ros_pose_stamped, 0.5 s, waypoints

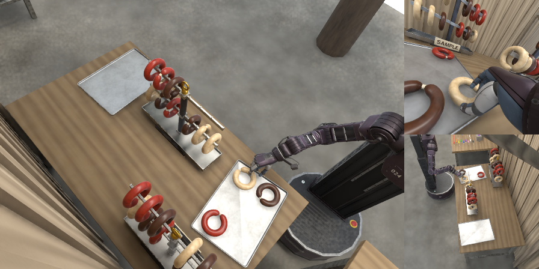R 395 -410 48, 40 7 -91, 71 -65 26, 24, tips 12 14 104, 13 64 105, 5 37 63, -8 34 55, -18 33 50. Base. Camera 983 -355 1158, -43 -27 -86, -68 72 12
pose: {position: {x: 0.3954, y: -0.4102, z: 0.0485}, orientation: {x: 0.886, y: 0.415, z: 0.199, w: 0.054}}
gripper: {position: 0.0236}
thumb: {thumb_x: 0.0123, thumb_y: 0.0142, thumb_z: 0.1042}
index: {index_x: 0.0128, index_y: 0.0643, index_z: 0.1048}
middle: {middle_x: 0.0051, middle_y: 0.0365, middle_z: 0.0625}
ring: {ring_x: -0.0082, ring_y: 0.0339, ring_z: 0.0554}
little: {little_x: -0.0180, little_y: 0.0329, little_z: 0.0500}
base: {forward: 0.0000, left: 0.0000, turn_left: 0.000}

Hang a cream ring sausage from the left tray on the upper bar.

pose: {position: {x: 0.3950, y: -0.4104, z: 0.0203}, orientation: {x: 0.885, y: 0.418, z: 0.199, w: 0.055}}
gripper: {position: 0.0228}
thumb: {thumb_x: 0.0125, thumb_y: 0.0141, thumb_z: 0.1042}
index: {index_x: 0.0128, index_y: 0.0644, index_z: 0.1048}
middle: {middle_x: 0.0050, middle_y: 0.0366, middle_z: 0.0626}
ring: {ring_x: -0.0082, ring_y: 0.0338, ring_z: 0.0550}
little: {little_x: -0.0178, little_y: 0.0329, little_z: 0.0499}
base: {forward: 0.0000, left: 0.0008, turn_left: 0.000}
